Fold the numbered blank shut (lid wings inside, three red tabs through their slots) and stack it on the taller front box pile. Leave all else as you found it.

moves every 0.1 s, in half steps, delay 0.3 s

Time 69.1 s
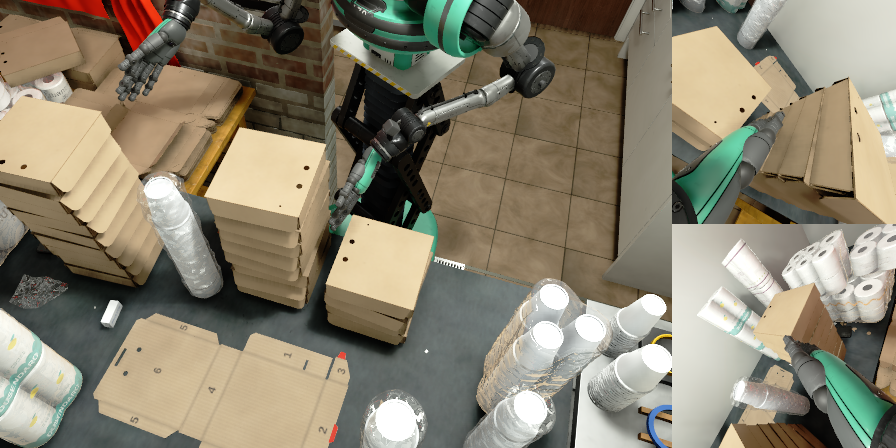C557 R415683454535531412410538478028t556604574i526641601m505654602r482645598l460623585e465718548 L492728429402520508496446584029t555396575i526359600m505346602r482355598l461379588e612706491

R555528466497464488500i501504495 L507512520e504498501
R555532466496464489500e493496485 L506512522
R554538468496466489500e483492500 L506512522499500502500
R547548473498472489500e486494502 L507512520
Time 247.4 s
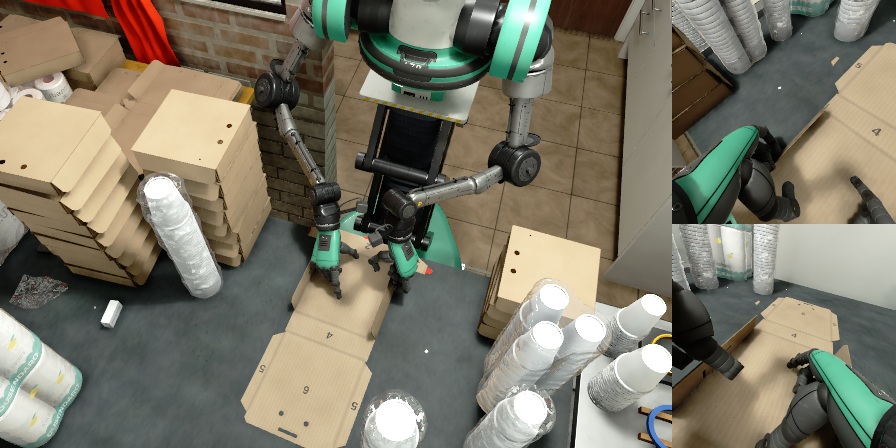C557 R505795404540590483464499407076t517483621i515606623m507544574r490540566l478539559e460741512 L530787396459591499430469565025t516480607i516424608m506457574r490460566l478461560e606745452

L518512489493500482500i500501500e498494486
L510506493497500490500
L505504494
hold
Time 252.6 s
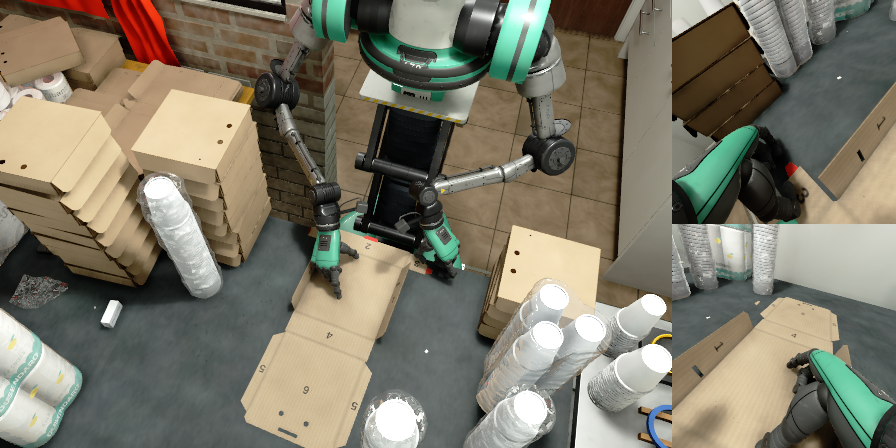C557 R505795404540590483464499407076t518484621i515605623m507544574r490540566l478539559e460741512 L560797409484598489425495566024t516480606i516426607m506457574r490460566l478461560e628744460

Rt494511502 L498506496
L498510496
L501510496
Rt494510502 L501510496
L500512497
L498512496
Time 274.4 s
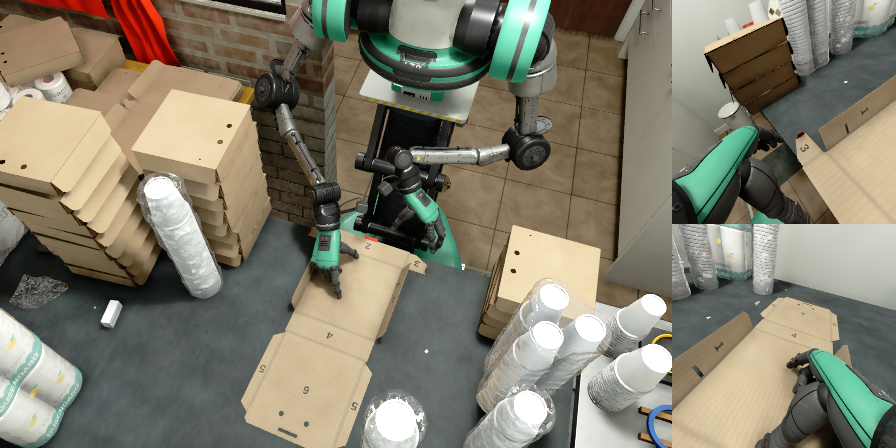C557 R505795404540590483464499407076t518483621i515605623m507544574r490540566l478539559e460741512 L548789429482594471413499549096t515512623i521395624m504394625r487393621l471396602e616751473

L474530515480478507500e459504556
L477536511477484508500e469500549
L482540501477490508500e476500532
L482538491481494506500
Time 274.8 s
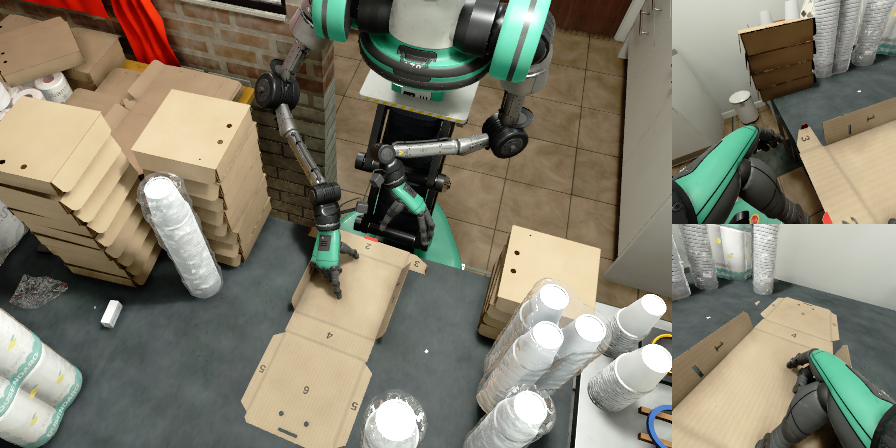C557 R505795404540590483464499407076t518483621i515605623m507544574r490540566l478539559e460741512 L542792433484587454405500533096t515512623i521395624m504394625r487393621l471396602e606753486

L484532481488496503500
L486522475494494501500e477500483
Rt494511502 L490514480e483500480
L494506488
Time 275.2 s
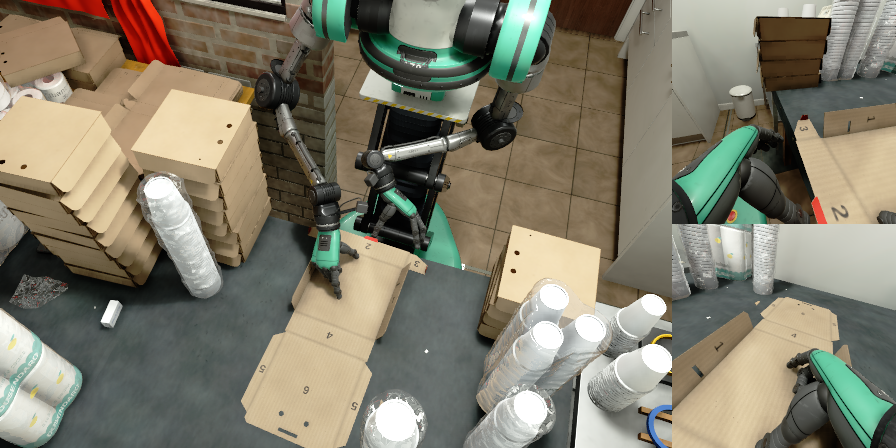C557 R505795404540590483464499407076t518483621i515605623m507544574r490540566l478539559e460741512 L538799432484579441404500527096t515512623i521395624m504394625r487393621l471396602e601753490

L499502494503500500500
hold
Lt501501500
hold
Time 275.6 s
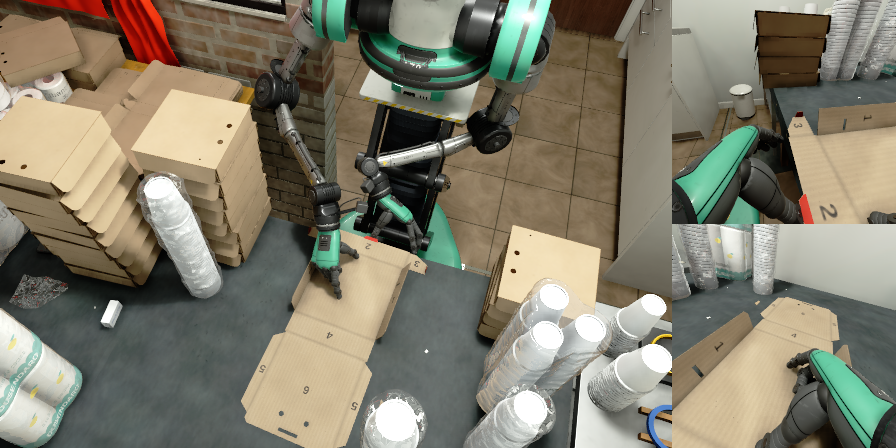C557 R505795404540590483464499407076t518484621i515605623m507544574r490540566l478539559e460741512 L537801430485579440403500525096t515512623i521395624m504394625r487393621l471396602e599753487

L499498494
L500490493500498503500
L500480490502498504500
L499476487t502499500
Ri497486503 L501476481502502501500
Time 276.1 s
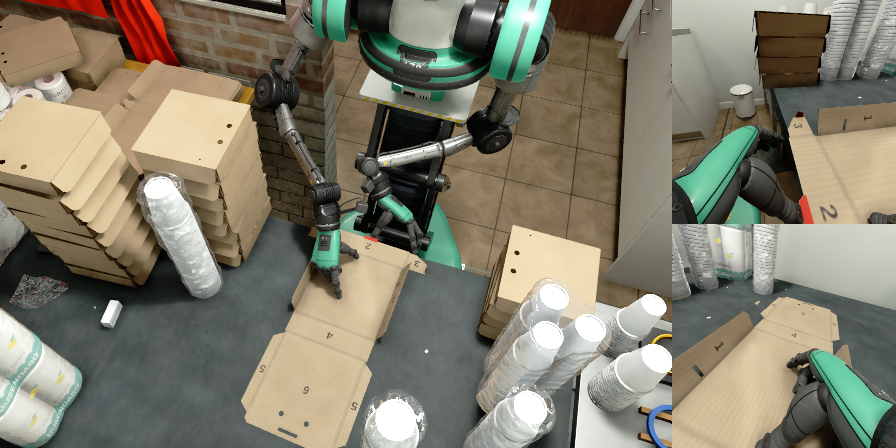C557 R505795404540590483464499407076t518484621i515605623m507544574r490540566l478539559e460741512 L537800429485579440403500525096t514513623i521395624m504394625r487393621l471396602e599753487

L503484472503502500500t504499500
L504488468506502499500
L507486470507500498500t507498501
L510482470508498499500t509497501
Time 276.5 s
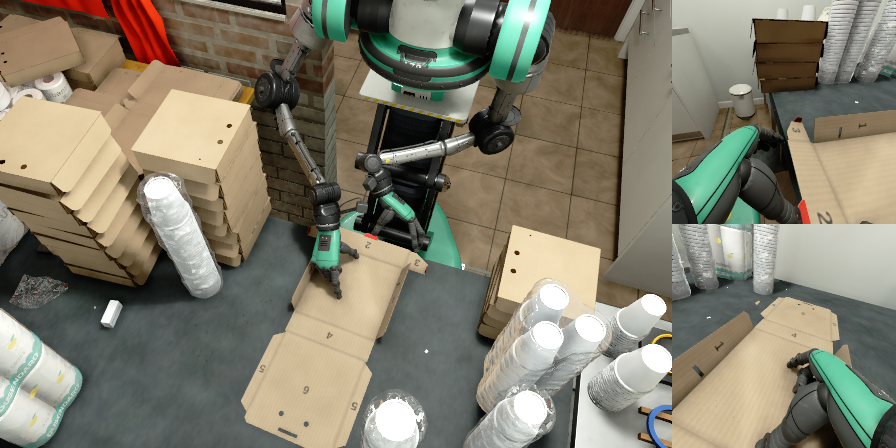C557 R505795404540590484464499407076t518484621i515606623m507544574r490540566l478539559e460741512 L537795427483580442403499526096t511513622i521395624m504394625r487393621l471396602e600753486

Rt493510502 L510484470513498502500t509496501
L510488470518498506500t507496501
L509490472518500509500t506498501
L509490472517500510500
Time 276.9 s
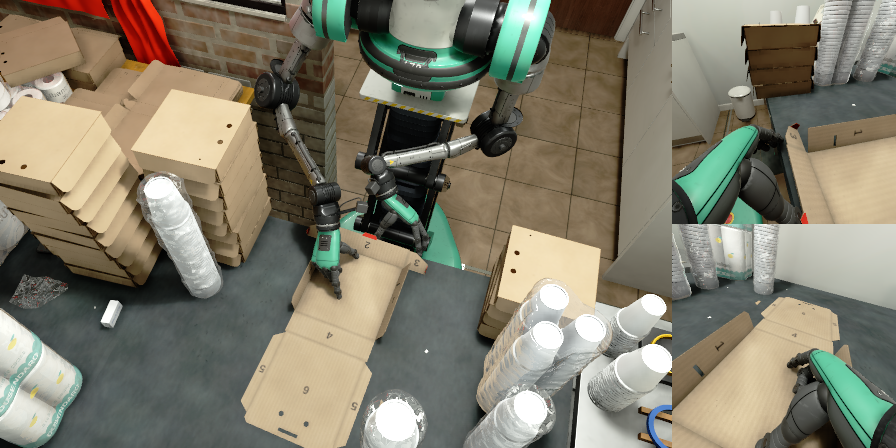C557 R505795404540590484464499407076t517484621i515606623m507544574r490540566l478539559e460740512 L539792423483583447404497527096t515510623i521395624m504394625r487393621l471396602e601753484

Ri498486503 L506492472516500509500e503500485
L501494471514498508500t504498501e499500482
L499496472512500507500t504498500
L496496475509500504500t504498500
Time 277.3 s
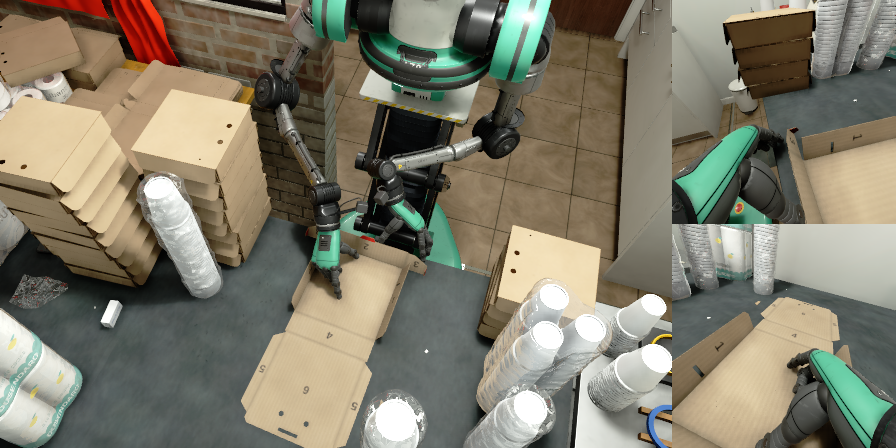C557 R505795404540590483464499407076t517484621i515605623m507544574r490540566l478539559e460741512 L541790418477588458404488527096t516510623i521395624m504394625r487393621l471396602e602753482

Rt493510502
Lt506499500
L499502494502498501500t505498501
Rt493509501
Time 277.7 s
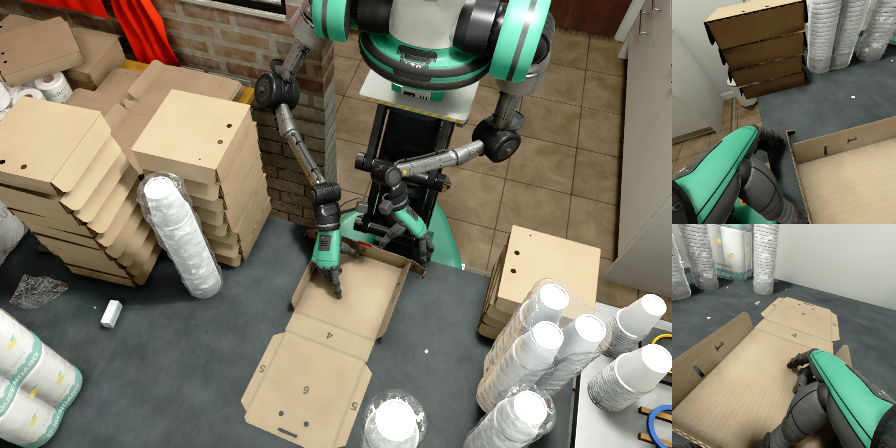C557 R505795404540590483464499407076t517484621i515605623m507544574r490540566l478539559e460741512 L540789415474589463405483526096t515509623i521395624m504394625r487393621l471396602e601753479

Ri499486503 Lt505498501
hold
L498502493500500500500t505499500
L496504489501506498500
Rt493509502 L495506484501514498500
